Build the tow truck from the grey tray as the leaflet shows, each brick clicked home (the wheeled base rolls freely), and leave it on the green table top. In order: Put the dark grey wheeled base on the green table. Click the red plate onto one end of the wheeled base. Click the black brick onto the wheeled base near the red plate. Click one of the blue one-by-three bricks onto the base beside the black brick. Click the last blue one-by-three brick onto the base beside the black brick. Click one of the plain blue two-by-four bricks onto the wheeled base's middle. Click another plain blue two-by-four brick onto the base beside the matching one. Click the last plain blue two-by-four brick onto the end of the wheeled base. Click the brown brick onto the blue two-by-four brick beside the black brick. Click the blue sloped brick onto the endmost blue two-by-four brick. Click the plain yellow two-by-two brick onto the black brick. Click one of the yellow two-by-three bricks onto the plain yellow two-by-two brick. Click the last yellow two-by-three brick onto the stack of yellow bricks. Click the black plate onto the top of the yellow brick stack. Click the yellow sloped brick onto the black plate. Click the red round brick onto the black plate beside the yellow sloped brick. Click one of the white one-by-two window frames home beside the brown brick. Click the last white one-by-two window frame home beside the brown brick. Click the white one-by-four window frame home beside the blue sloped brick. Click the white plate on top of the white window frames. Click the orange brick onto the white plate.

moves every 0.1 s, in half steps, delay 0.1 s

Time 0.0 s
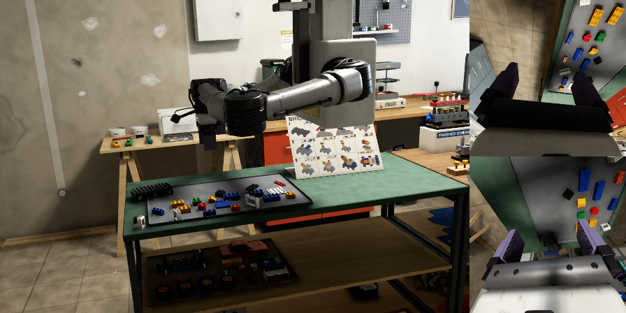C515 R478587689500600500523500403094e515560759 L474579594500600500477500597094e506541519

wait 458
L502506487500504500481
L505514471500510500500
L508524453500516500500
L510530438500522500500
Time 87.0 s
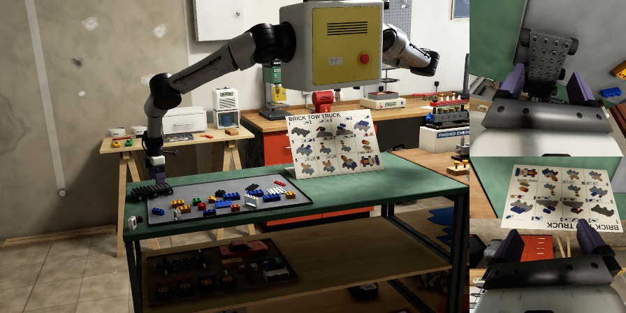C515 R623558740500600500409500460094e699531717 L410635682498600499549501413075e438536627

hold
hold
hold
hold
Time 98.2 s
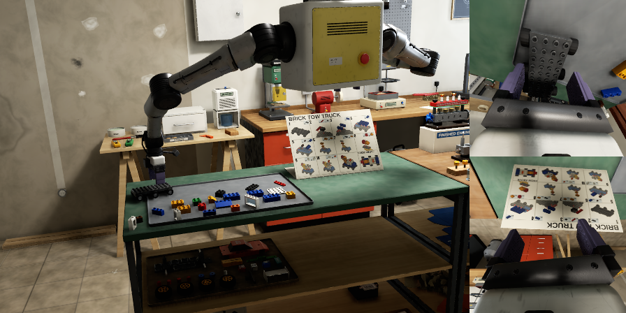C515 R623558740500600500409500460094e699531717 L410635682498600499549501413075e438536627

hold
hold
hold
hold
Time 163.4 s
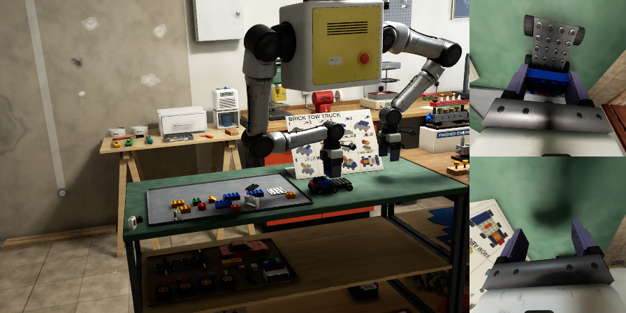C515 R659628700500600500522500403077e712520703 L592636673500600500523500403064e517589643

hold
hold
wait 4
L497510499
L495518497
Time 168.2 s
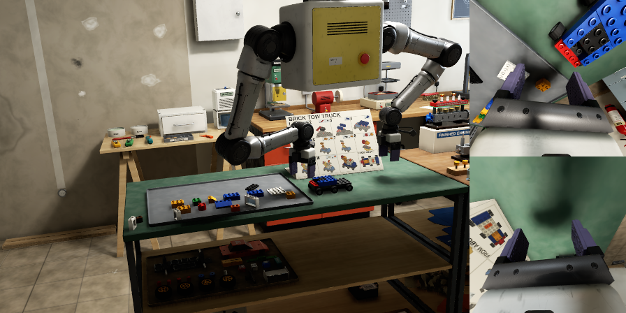C515 R659628700500600500522500403077e712520703 L560633669500600500575500434075e493588622

L435506494500462500500
L432510492500462500500
L432510492501464502500
L432512492501464502500
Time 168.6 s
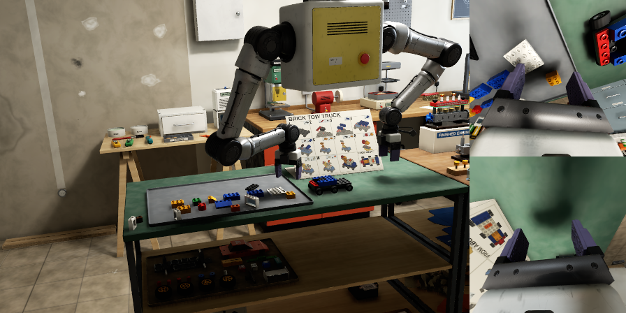C515 R659628700500600500522500403077e712520703 L546634668501600500590499457075e485586612

L435512494500464500500
L435510494500462500500
L434510492500462500500
L432512492500464500500
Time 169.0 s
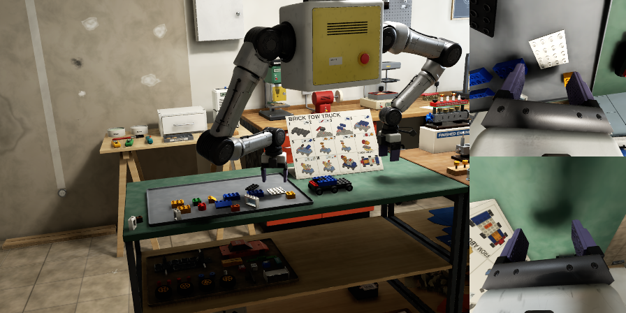C515 R659628700500600500522500403077e712520703 L531636666500600500599500483075e479582604

L434512492500464500500
L441512494500468500500e476482476
L452512494500474500500
L463512497500480500500
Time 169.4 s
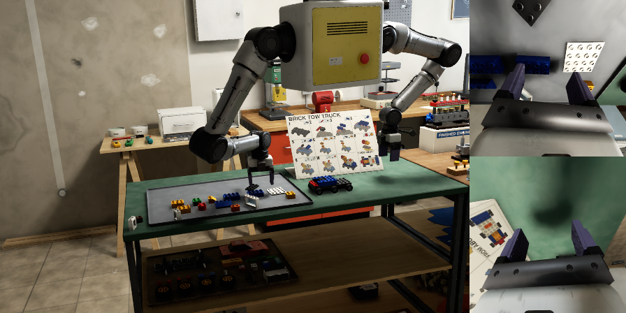C515 R659629700500600500522500403077e712520703 L518639664500600500600500509075e474578597

L480512498500488500500
L491512499
L497506499500498500500
hold
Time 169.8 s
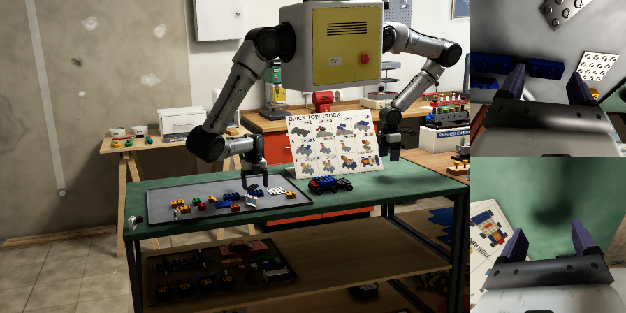C515 R659628700500600500522500403077e712520703 L513641664501600500598499519075e472577595

hold
hold
hold
L498514501
L498528501
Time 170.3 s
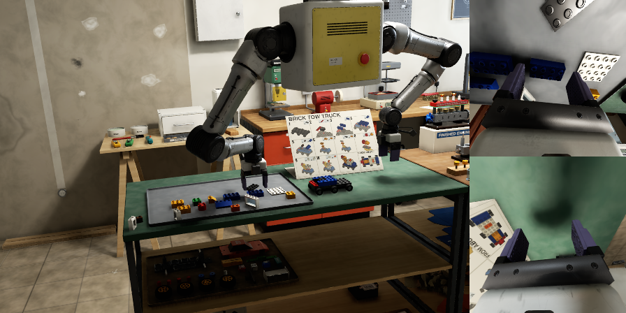C515 R659628700500600500522500403077e712520703 L512641664501600500598499520075e473577595

L500532500
L500528500
L500520500
L500514500
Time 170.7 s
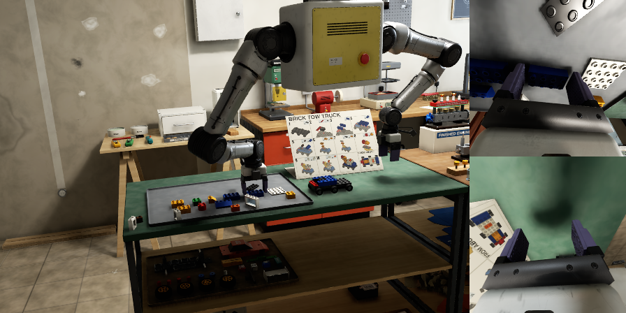C515 R659628700500600500522500403077e712520703 L512647664501600500598499519075e474578595

L500508500
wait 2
L500500500500500500460
L500500500500500500460
L500500500500500500460
hold
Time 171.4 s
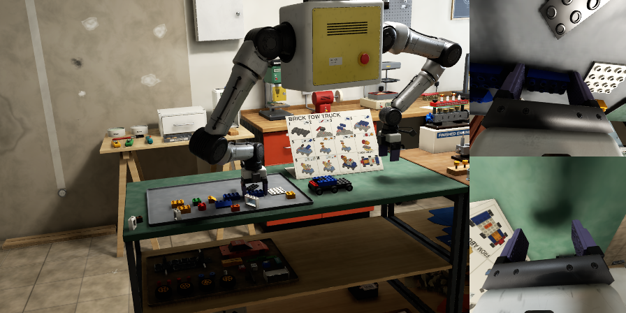C515 R659628700500600500522500403077e712520703 L512649664501600500598499519075e475579595

hold
L500500500500498500460
L500500500500498500490
L500500500500500500490
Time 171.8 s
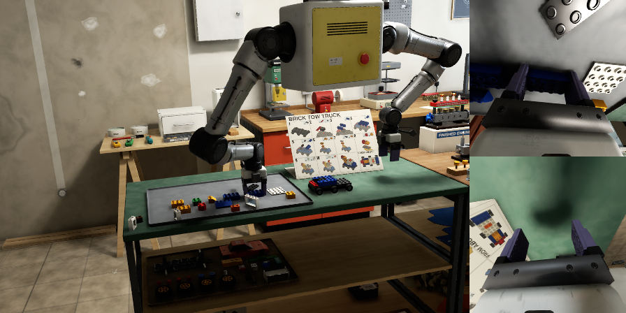C515 R659628700500600500522500403077e712520703 L512649664501600500598499520064e475579595

L500492500500502500490
L503478501
L513468502501506502500
L531466505498516501500
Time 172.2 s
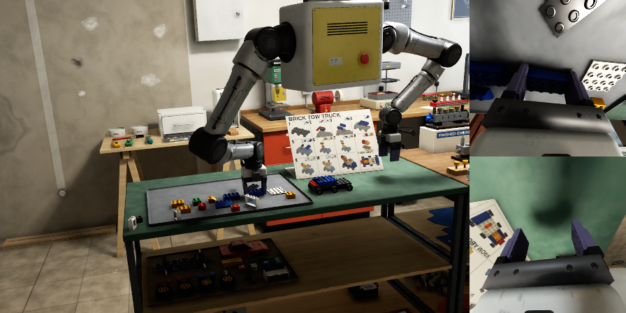C515 R659628700500600500522500403077e712520703 L512647664501600500598499519064e474578595

L552470506500526500500
L566476508500532500500
L572482508500536500500
L575486510500536500500
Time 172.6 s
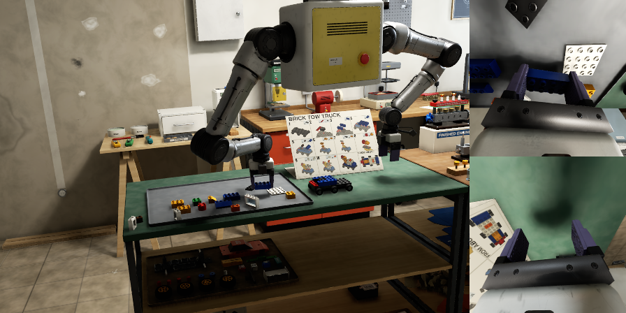C515 R659629700500600500522500403077e712520703 L522641665500600500600500503064e476580599

L573486510500536500500
L572486508500536500500
L572486508500536500500
L575486510499538498500e532514548
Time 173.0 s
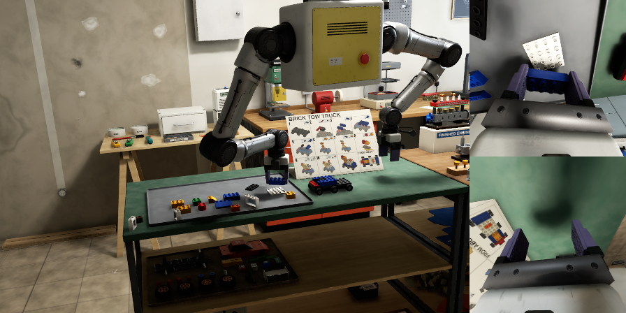C515 R659628700500600500522500403077e712520703 L538638667500600500597500476064e483585607

L575486510499538498500e534514552
L573486510500536500500
L572488508500536500500
L574490508500536500500
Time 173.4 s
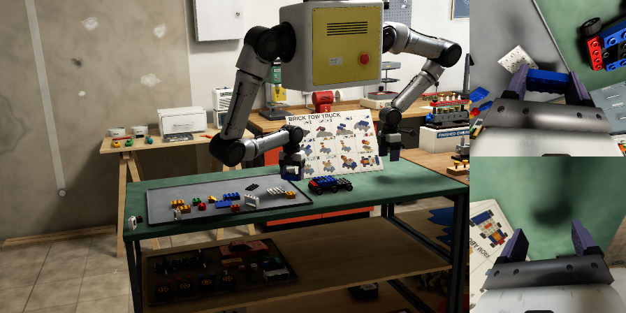C515 R659629700500600500522500403077e712520703 L553635669500600500587500450064e490588617

L573492510500536500500
L573492510500536500500
L573492510500536500500
L574494508500536500500
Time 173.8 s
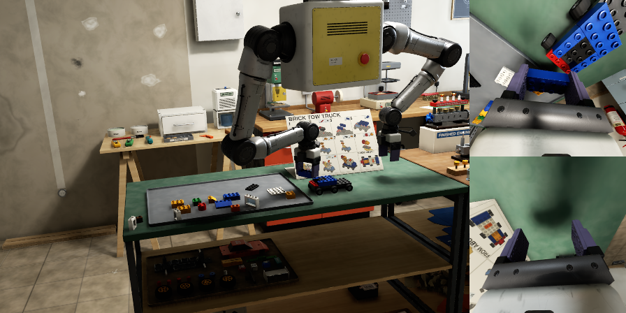C515 R659628700500600500522500403077e712520703 L569633671500600500570500429064e500590627

L572496508500538500500
L572498508499538498500
L573498510499536498500
L572498508500536500500
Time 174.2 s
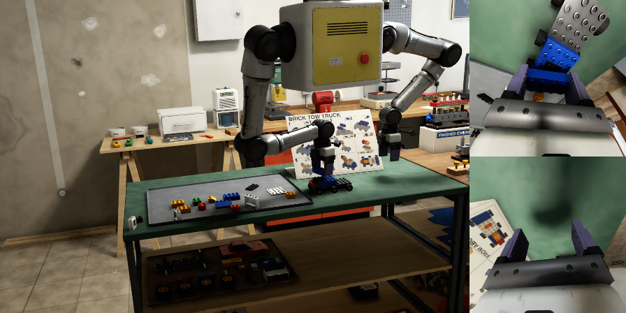C515 R659628700500600500522500403077e712520703 L584632673500600500548500412064e511590637

L566502508500532500500
L552512506500526500500
L535520504500518500500
L515520501
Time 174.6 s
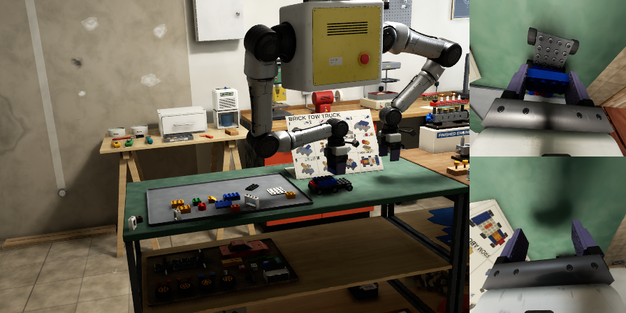C515 R659628700500600500522500403077e712520703 L598633675500600500527500404064e522589644

L502516499500502500500
hold
L500502500
hold
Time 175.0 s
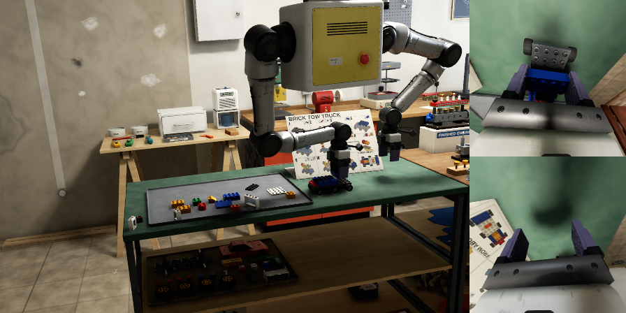C515 R659629700500600500522500403077e712520703 L600637675499600500523500403064e524589645

hold
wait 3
L498508501
L497516499
L497520499
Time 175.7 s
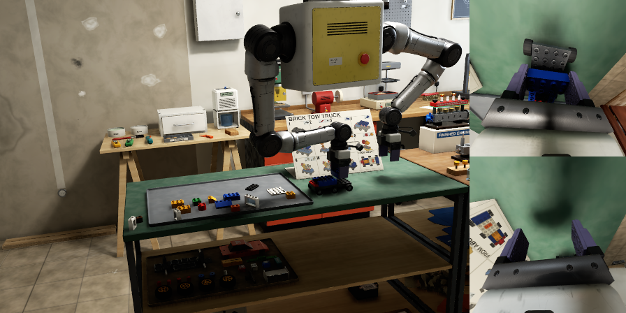C515 R659628700500600500522500403077e712520703 L600637675500600500523500403064e524589645

L497516499
L497512499
L497508499
L500506500
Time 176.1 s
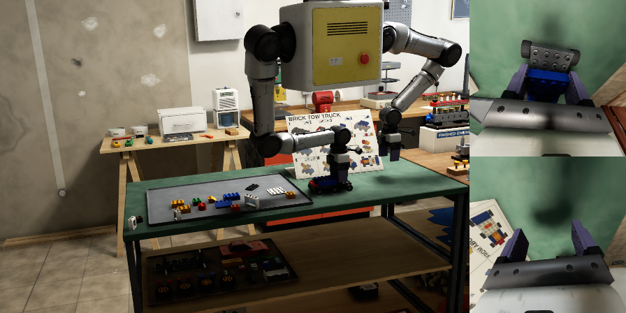C515 R659628700500600500522500403077e712520703 L599641675499600500523500403064e524589644

L500506500
L498508501
L496512499500498500500
L493518498
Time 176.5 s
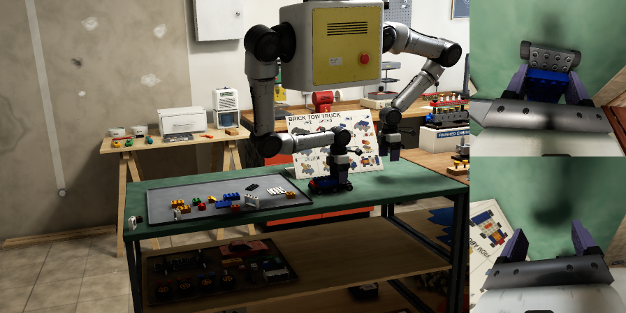C515 R659628700500600500522500403077e712520703 L599642675500600500523500403064e524589644

L492524496
L491528497
L491526497
L491526497499498503500
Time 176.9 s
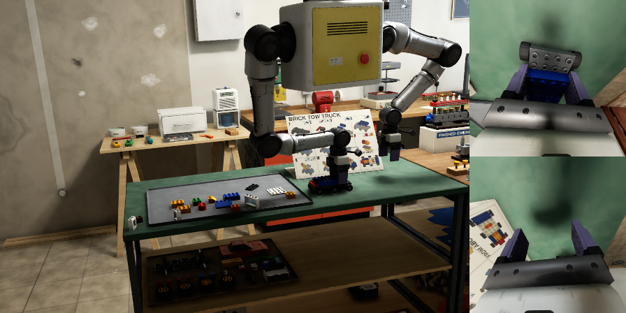C515 R659628700500600500522500403077e712520703 L599643675500600500523500403064e524589643

hold
L493518498
L495510497500500500500
L497504499
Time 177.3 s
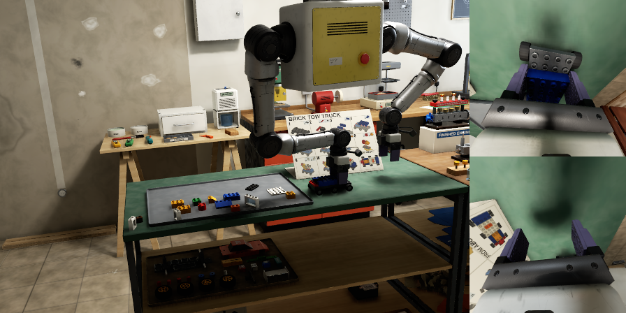C515 R659629700500600500522500403077e712520703 L599643675500600500523500403064e524589643

L502500499e498496507
L503498501
hold
hold
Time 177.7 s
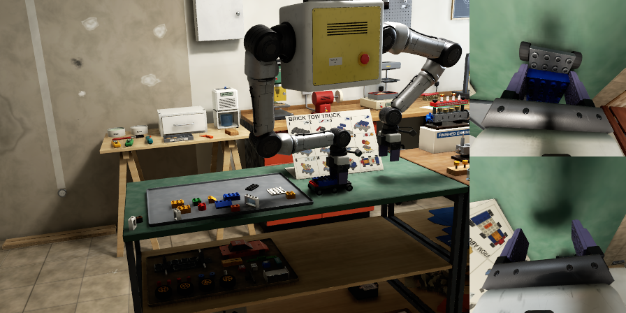C515 R659628700500600500522500403077e712520703 L599643675500600500523500403064e524589644

L500500500500500500510
L500500500500500500505
hold
hold
L500498500
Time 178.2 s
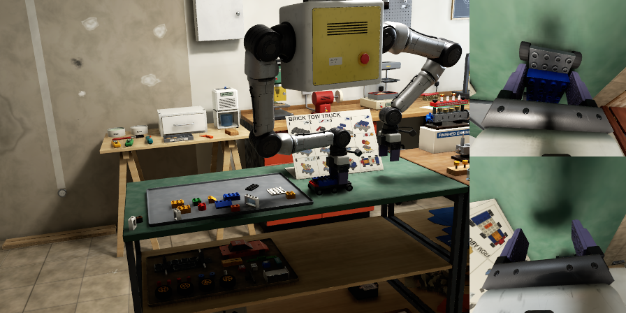C515 R659628700500600500522500403077e712520703 L599643675500600500523500403074e524589644

L500486500
L498470501
L485456499500506500500
L467452494500514500500
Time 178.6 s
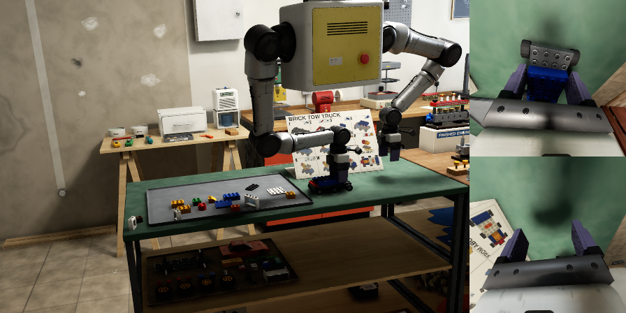C515 R659628700500600500522500403077e712520703 L599639675500600500523500403069e523588645

L438468490500524500500
L417488484500534500506
L405500484500538500500
L404502482500538500500
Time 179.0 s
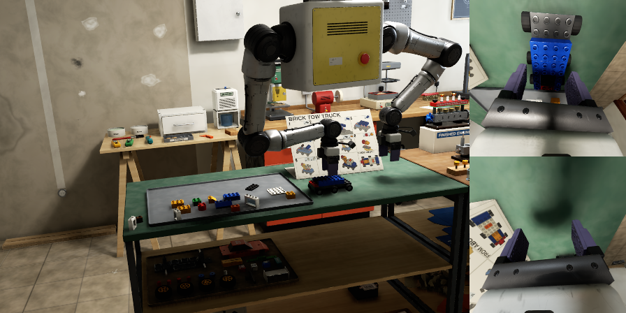C515 R659628700500600500522500403077e712520703 L588632673500600500507500400069e510587646

L407502484500538500500
L407502484500538500500
L407502484499538503500
L407502484499538503500
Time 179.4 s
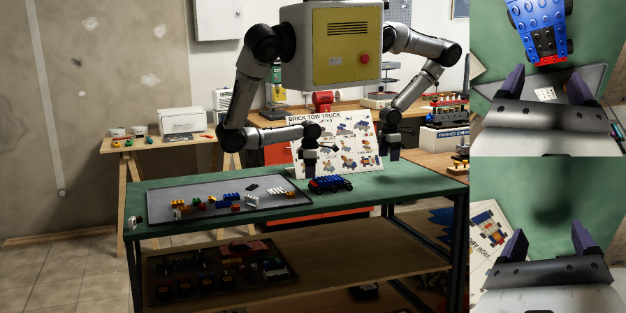C515 R659628700500600500522500403077e712520703 L567633669501600500479501402075e489581645

L407502486500538500500
L407502484500538500500
L407506484500538500500
L407508484500538500500
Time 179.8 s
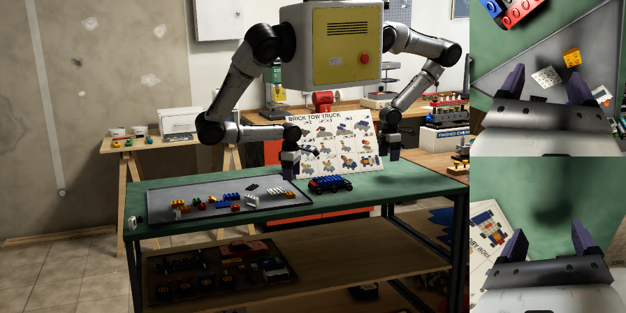C515 R659628700500600500522500403077e712520703 L547633666500600500452500412075e471572642

L407510484500536500500
L407510484498538501500
L407512484498538501500
L405512486500538500500e443438474
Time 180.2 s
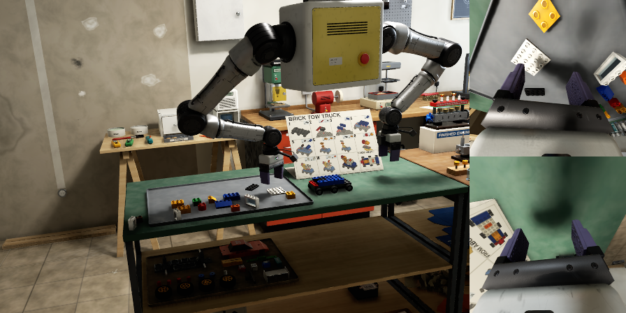C515 R659628700500600500522500403077e712520703 L528635662500600500430500429075e456560636

L407512484500538500500
L407510484500538500500
L408510483500536500500
L411510484500536500500
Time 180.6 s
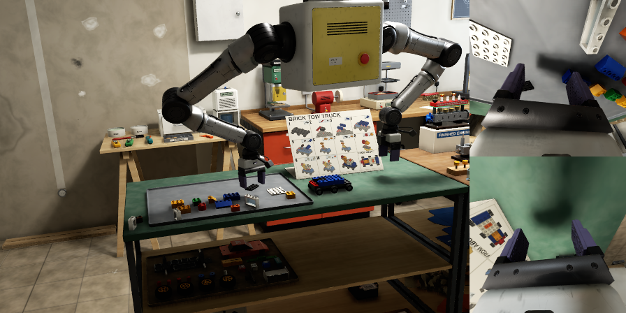C515 R659628700500600500522500403077e712520703 L508637659500600500413500451075e445548630

L425512488500530500500
L443512491500524500500
L462514493501516502500
L480512496501508502500
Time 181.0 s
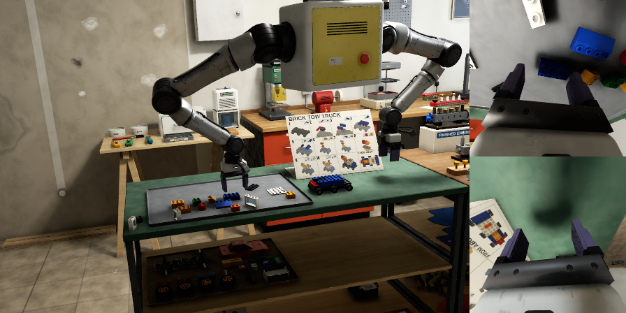C515 R659629700500600500522500403077e712520703 L492640656500600500404500472075e439539624

L493508498
hold
hold
hold
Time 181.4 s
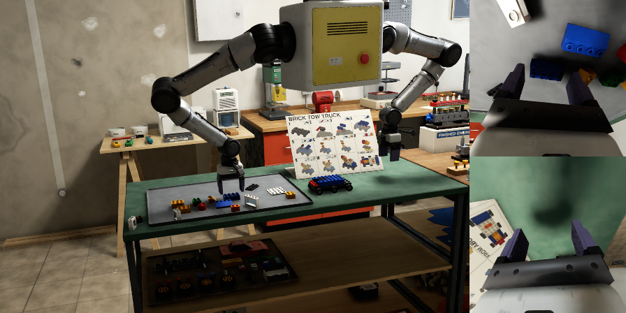C515 R659628700500600500522500403077e712520703 L489641655500600500403500476075e439539624

hold
L500514500
L500528500
L501532502499498498500
L501528502
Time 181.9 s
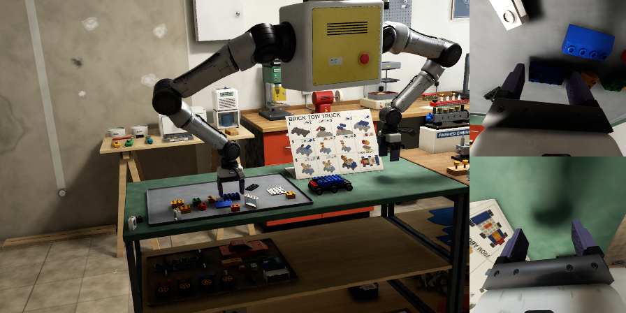C515 R659628700500600500522500403077e712520703 L489645655500600500403500475075e440540625

L500520500500500500500
L499516498
hold
hold
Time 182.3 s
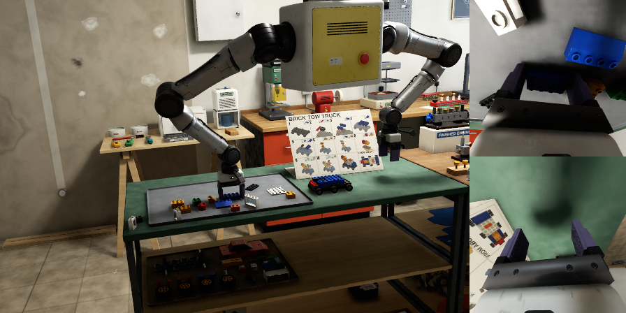C515 R659628700500600500522500403077e712520703 L489649655500600500403500475075e441543626

hold
L500500500500500500460
L500500500500500500460
L500500500500500500460
hold
L500500500500500500460
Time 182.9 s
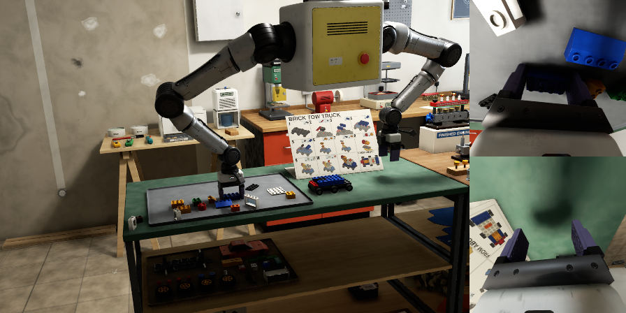C515 R659628700500600500522500403077e712520703 L489649655500600500403500475066e442543626

L500500500500500500460
L500500500500500500490
L500500500500500500490
L500500500500500500490e499496511
Le500492521
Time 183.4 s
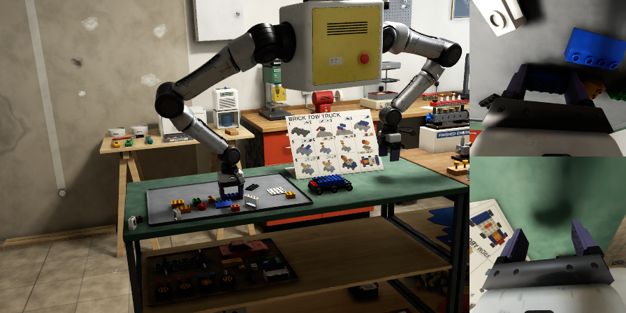C515 R659628700500600500522500403077e712520703 L489649655500600500403500475064e442543626

L501500502e500490527
L501498502e500488527
L504488501500498500500e497488516
L513476502500494500500
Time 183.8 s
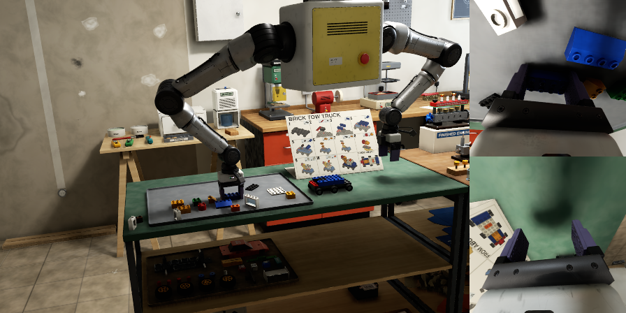C515 R659628700500600500522500403077e712520703 L489649656500600500403500475064e441541631

L533472506500486500500
L558474511500478500500
L582478514500472500500
L595482516500466500500
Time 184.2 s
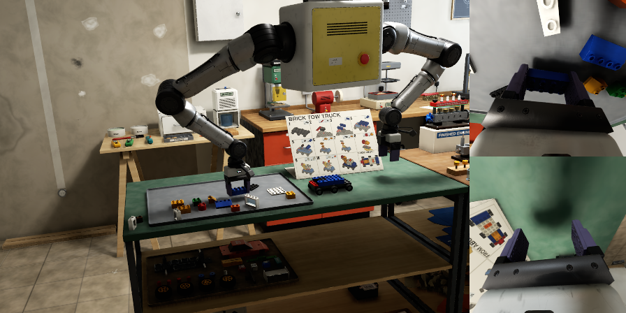C515 R659628700500600500522500403077e712520703 L498643657500600500407500463064e442542632

L600484518500464500500
L600486518500462500500
L600484516500464500500
L600484516500464500500
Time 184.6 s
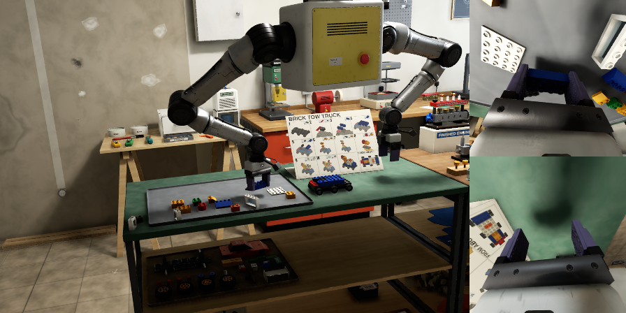C515 R659628700500600500522500403077e712520703 L519640661500600500420500440064e450552638

L600484518499464498500
L598484519499462498500
L598484517500462500500
L598486517500464500500
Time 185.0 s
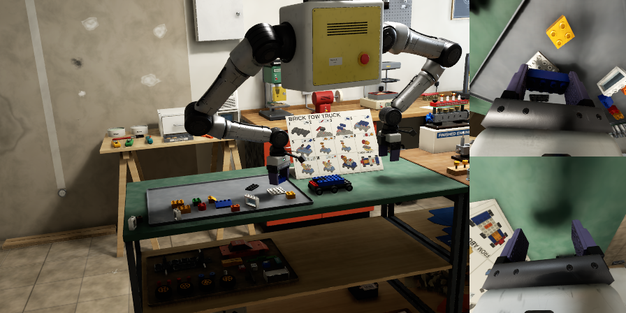C515 R659628700500600500522500403077e712520703 L540636665500600500440500420064e463564644

L598488519502464499500e583546528
L598488519502464499500
L600488516500464500500
L600490516500464500500
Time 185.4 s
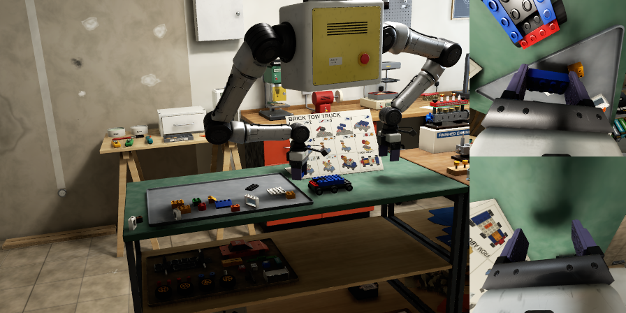C515 R659628700500600500522500403077e712520703 L561634669500600500463500407064e480574650

L598492517500462500500
L598496517500462500500
L598498517500464500500
L598496519502464499500
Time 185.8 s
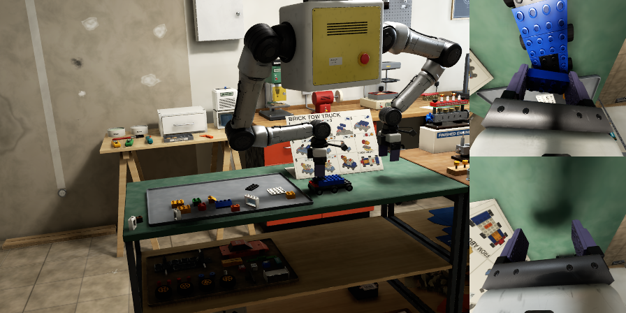C515 R659629700500600500522500403077e712520703 L582632672500600500490500401064e500582652

L598496517502464499500
L593498516500466500500
L578508513500472500500
L556518511500478500500
